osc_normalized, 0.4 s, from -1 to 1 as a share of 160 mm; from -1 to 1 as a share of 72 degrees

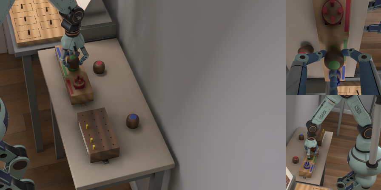R 374 149 96, -1 0 -100, -85 53 0, 47, tips 0 -29 146, 29 16 146, -28 17 146. Base. Camera 85 -1274 1427, 28 63 -72, 94 -33 7

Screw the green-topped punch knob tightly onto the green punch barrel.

[-0.005, -0.007, -0.010, -0.004, -0.005, -0.659, 0.55, 0.000, 0.000, 0.000, 0.000, 0.000, 0.000, -0.008, -0.006, 0.003, 0.000, 0.000, 0.000]
